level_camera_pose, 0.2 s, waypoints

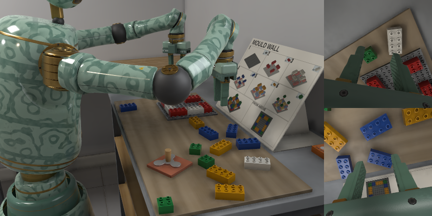R 169 328 967, 0 100 0, -23 0 97, 41. L 53 333 1399, 0 100 -1, 86 -1 -51, 41. Base. Camera 459, -1 34 94, 100 3 0
R542582492500600500477500597041 L513583600500600499586499449041 B500500500

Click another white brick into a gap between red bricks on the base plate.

R545584482500600500477500597041 L519589596501600499593499464041
